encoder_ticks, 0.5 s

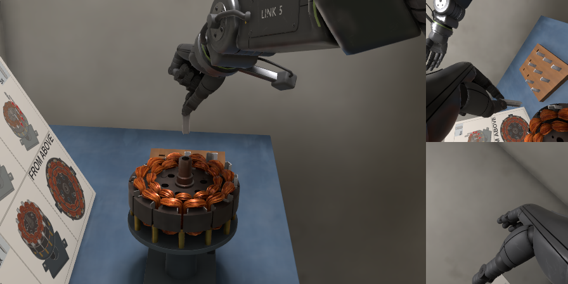R joints 4 0 -7 103 44 -14 50, 586 -83 390, 58 81 12, 81 -58 5, 81, tips 13 -10 103, 18 89 104, 3 90 105, -11 90 102, -24 88 86. L joints 57 62 -95 117 51 -20 -21, 430 133 226, 41 -7 -91, -11 99 -13, 0, tips 13 -35 104, 14 -46 105, 6 -37 56, -8 -35 50, -18 -34 45. Torso joints 916. Base. Camera 363 899 572, 3 -89 -46, -100 -7 6
2098,2049,1963,3224,2551,1890,2622,81,13,-10,103,18,89,104,3,90,105,-11,90,102,-24,88,86,2702,2748,968,3384,2624,1825,1811,0,13,-35,104,14,-46,105,6,-37,56,-8,-35,50,-18,-34,45,916,0,0,2048

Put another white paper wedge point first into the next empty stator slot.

2098,2048,1964,3224,2549,1889,2621,81,13,-10,103,18,89,104,3,90,105,-11,90,102,-24,88,86,2694,2763,933,3353,2653,1884,1762,0,14,-42,102,15,-40,103,6,-37,56,-8,-35,50,-17,-34,45,916,0,0,2048
